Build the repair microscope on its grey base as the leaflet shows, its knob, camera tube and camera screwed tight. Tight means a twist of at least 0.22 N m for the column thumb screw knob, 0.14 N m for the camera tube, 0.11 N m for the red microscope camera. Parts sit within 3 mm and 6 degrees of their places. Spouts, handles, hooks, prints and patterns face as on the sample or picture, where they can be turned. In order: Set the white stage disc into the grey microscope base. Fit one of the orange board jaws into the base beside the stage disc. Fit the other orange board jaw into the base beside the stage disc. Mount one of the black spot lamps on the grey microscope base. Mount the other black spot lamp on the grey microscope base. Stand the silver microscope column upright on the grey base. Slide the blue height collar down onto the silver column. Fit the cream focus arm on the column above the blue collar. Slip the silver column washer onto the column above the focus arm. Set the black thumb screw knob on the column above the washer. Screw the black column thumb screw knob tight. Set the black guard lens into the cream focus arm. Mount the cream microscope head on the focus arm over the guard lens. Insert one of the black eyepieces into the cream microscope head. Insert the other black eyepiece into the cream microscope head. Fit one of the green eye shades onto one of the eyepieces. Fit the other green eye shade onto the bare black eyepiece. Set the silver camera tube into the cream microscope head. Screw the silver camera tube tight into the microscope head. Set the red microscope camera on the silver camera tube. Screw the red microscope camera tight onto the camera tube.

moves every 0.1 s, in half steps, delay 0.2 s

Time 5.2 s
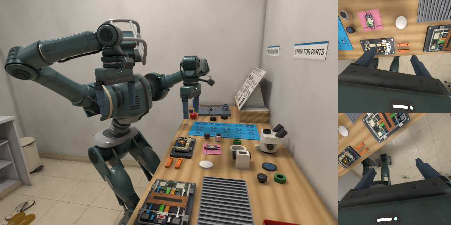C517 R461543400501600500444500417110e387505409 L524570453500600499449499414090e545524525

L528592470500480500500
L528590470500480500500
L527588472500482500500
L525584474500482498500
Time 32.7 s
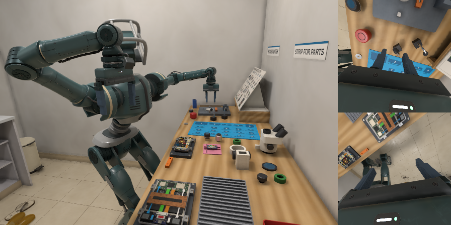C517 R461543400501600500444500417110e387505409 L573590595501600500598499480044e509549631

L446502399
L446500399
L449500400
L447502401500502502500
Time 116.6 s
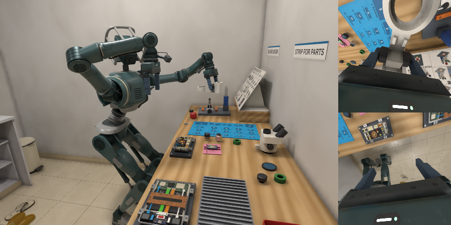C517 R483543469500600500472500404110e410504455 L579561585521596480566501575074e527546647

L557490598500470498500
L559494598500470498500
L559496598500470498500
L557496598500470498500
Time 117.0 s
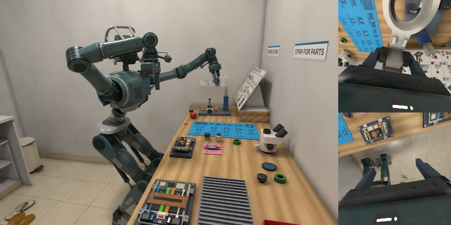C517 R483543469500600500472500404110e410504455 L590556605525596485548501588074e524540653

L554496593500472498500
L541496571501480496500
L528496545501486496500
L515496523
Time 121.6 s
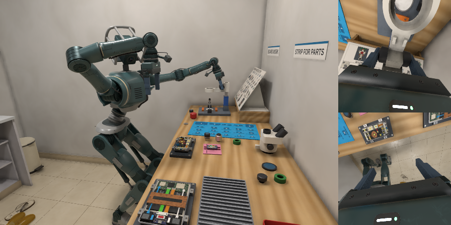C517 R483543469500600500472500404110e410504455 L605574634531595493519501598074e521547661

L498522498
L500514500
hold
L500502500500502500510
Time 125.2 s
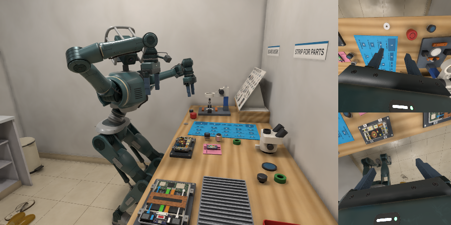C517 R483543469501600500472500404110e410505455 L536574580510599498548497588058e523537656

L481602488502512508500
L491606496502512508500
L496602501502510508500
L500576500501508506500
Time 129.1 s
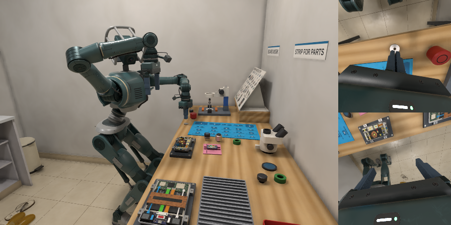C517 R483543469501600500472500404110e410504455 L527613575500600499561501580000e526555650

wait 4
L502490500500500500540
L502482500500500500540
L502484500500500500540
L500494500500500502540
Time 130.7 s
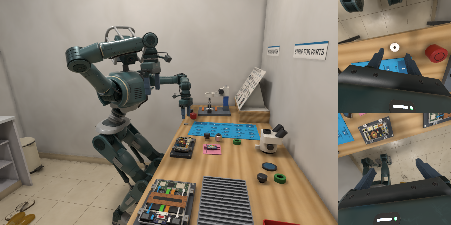C517 R483543469501600500472500404110e410504455 L527610575500600499561500580058e526554650

L500546500
L500538500
L500526500
L500514500
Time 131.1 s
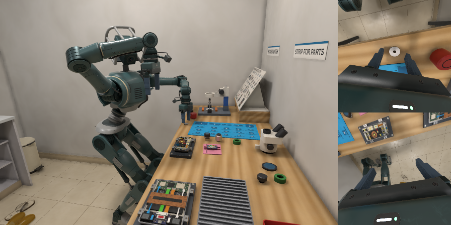C517 R483543469501600500472500404110e410504455 L527619575500600499561500580058e526559650

hold
hold
L500500500500500500460
L500500500500500500460
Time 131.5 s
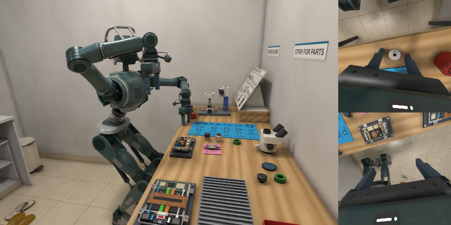C517 R483543469501600500472500404110e410504455 L527623575500600499561501580058e526561650

L500500500500500500460
L500500500500500500460
L500500500500500500464
hold
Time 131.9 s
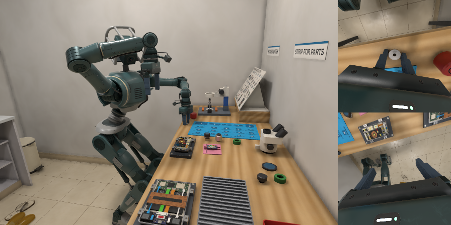C517 R483543469501600500472500404110e410504455 L527623575500600499561500580032e526561650

hold
hold
L500482500
L500462502
L500450500
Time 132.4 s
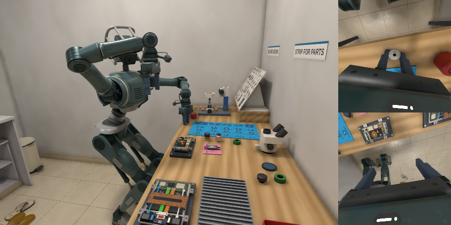C517 R483543469501600500472500404110e410504455 L527623575500600499561500580030e526561650

L500454500
L500472500
L500490500
hold
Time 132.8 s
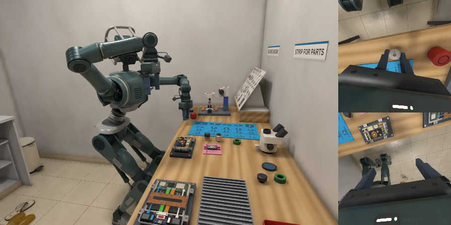C517 R483543469501600500472500404110e410504455 L527613575500600499561500580030e526557650

hold
B504500500
B517500500
B533500500
B544501500
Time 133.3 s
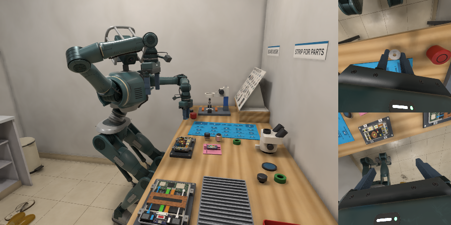C517 R483543469501600500472500404110e410504455 L528613575500600499561500580030e526556650

L502502500500500502500 B546501500
B539501500
B523500500
hold
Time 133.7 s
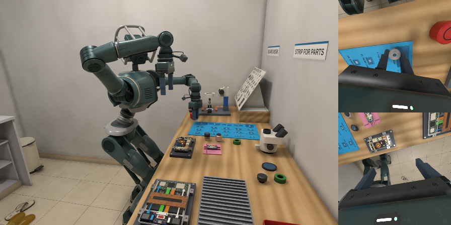C517 R501543464500600500472500404110e426504451 L545613570500600499561501580030e542556646

hold
L498498500
hold
hold
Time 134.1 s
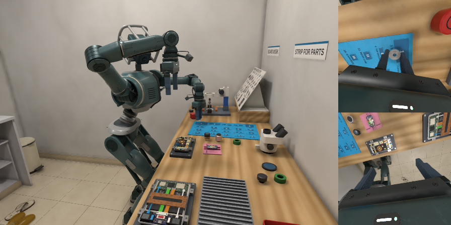C517 R504543463501600500472500404110e431504449 L548613569500600499561501579030e547556644

hold
L500478500500506500500
L500452500500512500500
L500424500500518500500
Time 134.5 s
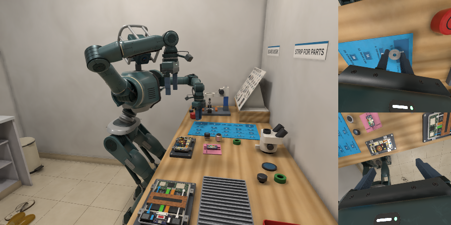C517 R504543463501600500472500404110e431504449 L548613569500600499561501579030e547556645

L500406500500522500500
L500396500500524500500
L502394500500524500500
L505396503500526500500
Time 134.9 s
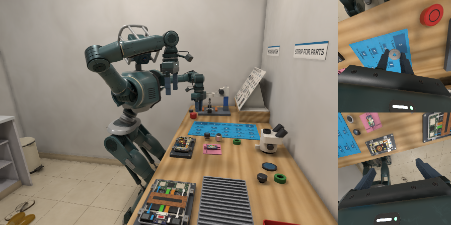C517 R504543463501600500472500404110e431504449 L549596569500600499571501570030e547550644

L510398508500526500500e492440500
L521404522500526500500e484430510
L534414536500524500500e475432528
L552438554500524500500e471448539
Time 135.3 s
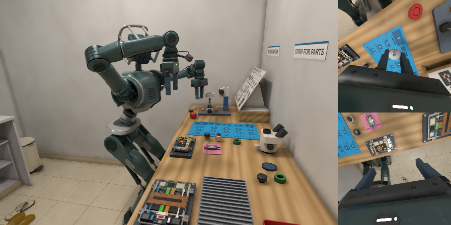C517 R504543463501600500472500404110e431504449 L550574570500600499583500555030e547539644

L565462566500526498500e473470545
L572482573500526498500e479496545
L573492575502524498500e480496539
L573498577502524500500e481498535
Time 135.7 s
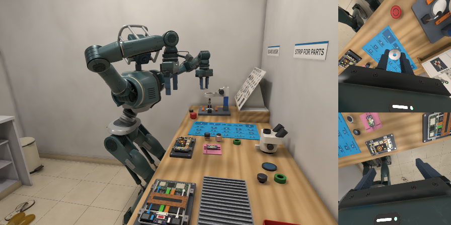C517 R504543463501600500472500404110e431504449 L561562582501600499592500539030e541528651

L575498576500526500500
L575500576500526500500
L575500574502526498500
L573500575502526498500
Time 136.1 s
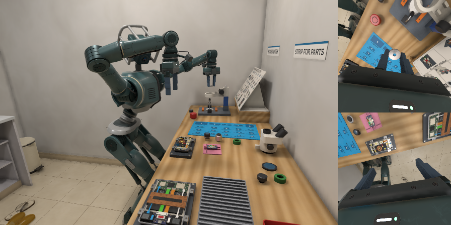C517 R504543463501600500472500404110e431505449 L577561598500600499598500522030e537528659

L573500575500526498500
L573500575500526498500
L573500575502526498500
L572500573502526498500
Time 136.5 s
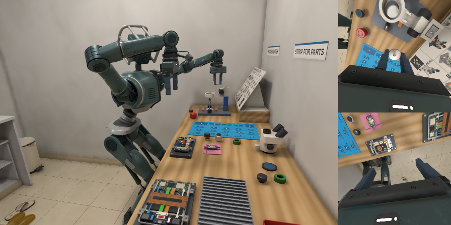C517 R504543463501600500472500404110e431504449 L592561615501600498600499504030e537531661

L570500569502524498500
L554500552502518498500
L536500533502512500500
L520500516502508500500
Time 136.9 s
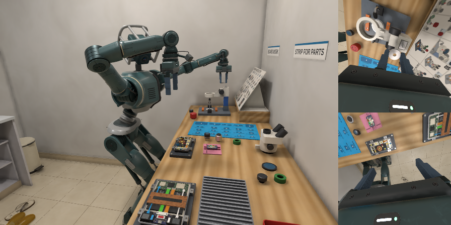C517 R504543463501600500472500404110e431504449 L607561630502600499599498487030e539531657

L510500508
L505500503
L502500502
L502500500
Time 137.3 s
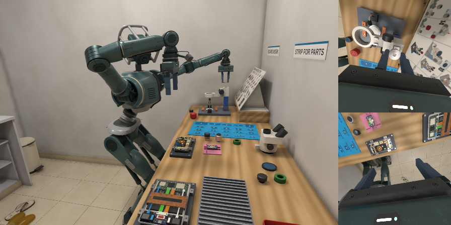C517 R504543463501600500472500404110e431504449 L610561634502600499598498482030e541531653

hold
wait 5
L498498500
hold
hold
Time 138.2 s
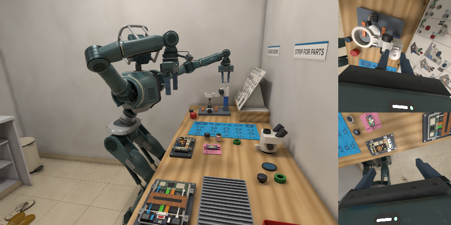C517 R504543463501600500472500404110e431504449 L611562634502600499598498482030e541531653

hold
L502508498500502500500
L503514493
L504516491500502500500
L504512491500502498500
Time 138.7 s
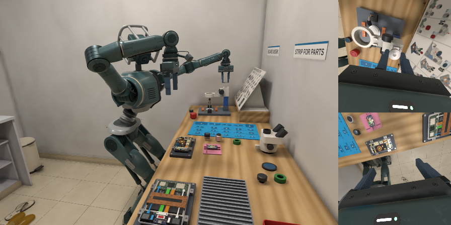C517 R504543463501600500472500404110e431504449 L611562633502600499598498481030e541531653

L503508495
hold
L500504500
L500506500
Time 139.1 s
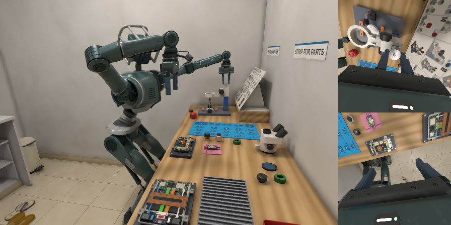C517 R504543463501600500472500404110e431504449 L611565632503600499598497480030e541532653

L500508500
L500510500
L500510500
L500508500
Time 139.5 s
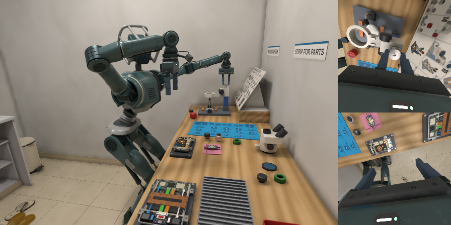C517 R504543463501600500472500404110e431504449 L611566632503600499598497480030e541533654

L500504500
L500502500
hold
hold
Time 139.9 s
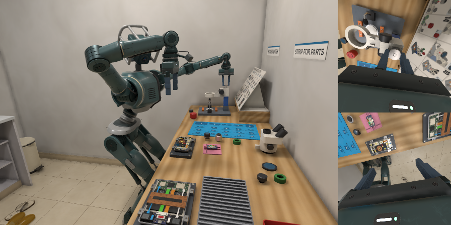C517 R504543463501600500472500404110e431504449 L611567632503600499598497480030e541534654

L500506500
L500512500
L500516500
L500514500
hold
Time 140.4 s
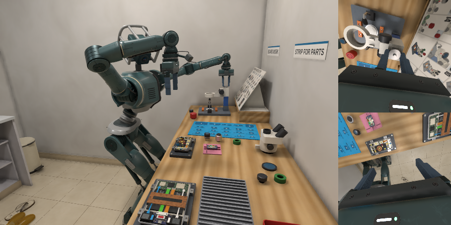C517 R504543463501600500472500404110e431504449 L611569632503600499598497480030e541534655

L500502500500500500511
hold
L500500500
hold
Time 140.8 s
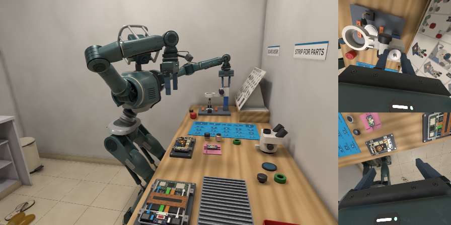C517 R504543463501600500472500404110e431504449 L611570632503600499598497480040e541535655

hold
L502482500
L498462500500500502500
L477446497e489470504
L458446494
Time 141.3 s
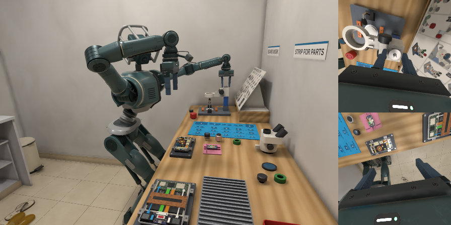C517 R504543463501600500472500404110e431504449 L612569632503600499598497480041e541534655

L452460496
L458478494
L475490497
hold
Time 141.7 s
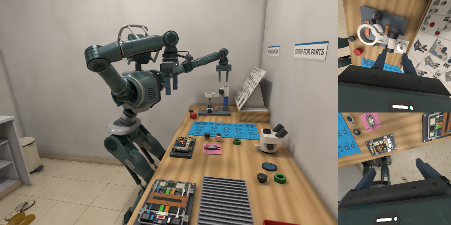C517 R504543463501600500472500404110e431504449 L605559631502600500598497480041e538530658

hold
hold
hold
hold
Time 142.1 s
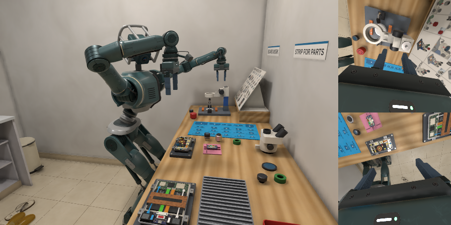C517 R504543463501600500472500404110e431504449 L602558631502600499598498480041e536530661

B502497494
B506493482
B510488469
B515483457
B518478446
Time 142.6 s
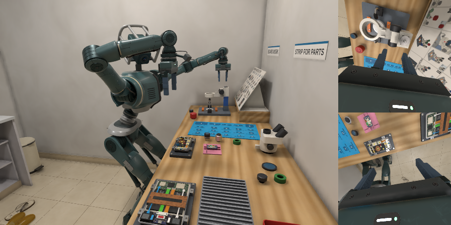C517 R502543459501600500469500405110e429504448 L604558624502600499597498477041e539530657

B521474437
B523470430
B525468425
B525467422
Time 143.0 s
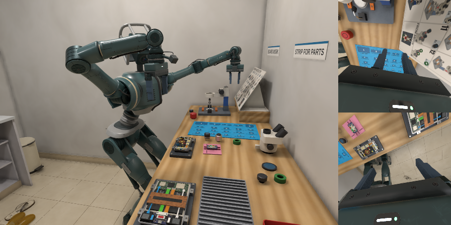C517 R487543440501600500454500411110e416504442 L616558585502600499592498461041e555530632

B525468421
B524469423
B523470427
B522472434
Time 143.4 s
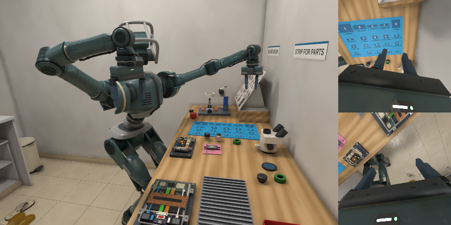C517 R463543417501600500435501424110e393504435 L621558530501600499581498441041e572530589

B519476442
B516481452
B512486463
L500500502 B508490475
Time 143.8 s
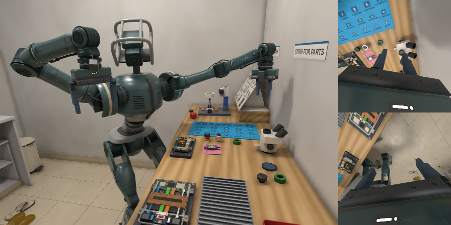C517 R439544403501600500422501437110e373504434 L615558484501600499569498427041e579530550

B504495488
hold
hold
hold
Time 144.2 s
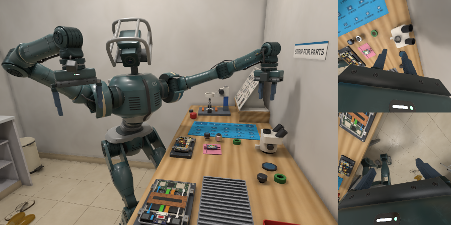C517 R430543400501600500418501443110e365504435 L611558469501600499564498423041e580530533

hold
L493514485498496500519
L485530468496492503500
L477548448495490505500
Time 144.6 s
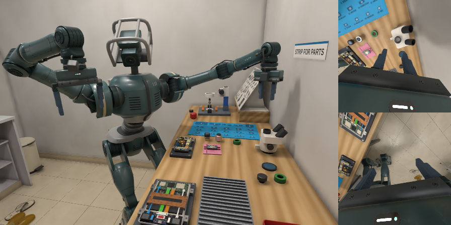C517 R431543400501600500418500442110e365504435 L612558470501600498564498423041e580530534

L470560435493486506500
L466566427493484506500
L466566427491484506500
L466566425491486506500
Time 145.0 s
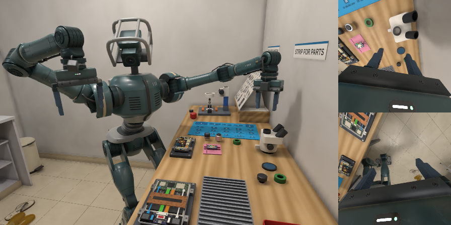C517 R431543400501600500418500442110e365504435 L607569458498600494571497429060e580533529

L466568427491484506500
L466568427493484506500
L468566427493484508500
L468566425491486508500
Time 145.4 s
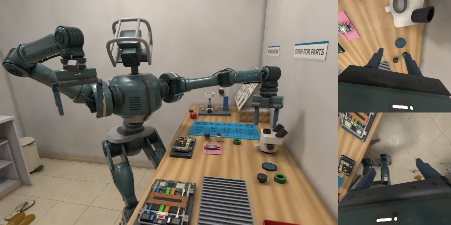C517 R431543400501600500418500442110e365504435 L600583443495599488579497438060e579539521

L466566427491486506500
L467564429493484506500
L469560431493484508500
L477548448495490505500
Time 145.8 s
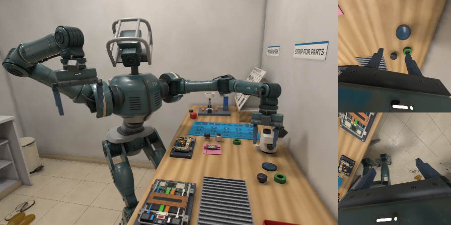C517 R431543400501600500418500442110e365504435 L593597427491598482585498447060e576546510

L485530466496494503500
L492514483496496501500
L496508491
L499504496
